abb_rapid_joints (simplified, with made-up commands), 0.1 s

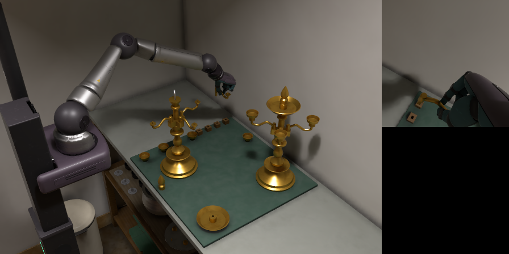R joints -30 69 -50 62 80 38 -31, 772 125 225, 0 17 -99, 100 0 0, 0, tips 15 36 124, 17 56 125, 7 44 65, -10 43 57, -22 42 52. Torso joints 877. Base. Camera -218 -1239 1258, 42 69 -59, 85 -53 -3
MoveAbsJ [-30.1,69.4,-50.2,61.7,79.8,38.2,-31.4], v10, fine, tool0;
g_MoveTo 0.0;
Set_thumb [15.3,35.9,123.9];
Set_index [16.5,55.8,125.1];
Set_middle [6.6,44.3,64.9];
Set_ring [-9.8,42.7,57.1];
Set_little [-22.0,41.7,52.1];
Set_torso [877.0];
Set_base [0.0,0.0,0.0];

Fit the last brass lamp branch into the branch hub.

MoveAbsJ [-30.0,70.0,-49.8,61.7,80.3,37.7,-31.9], v150, fine, tool0;
Set_thumb [16.1,43.6,121.6];
Set_index [17.4,49.6,123.0];
Set_middle [6.6,44.2,65.1];
Set_ring [-9.9,42.4,57.3];
Set_little [-21.4,40.8,52.8];
Set_torso [893.6];
Set_base [0.0,0.2,0.0];
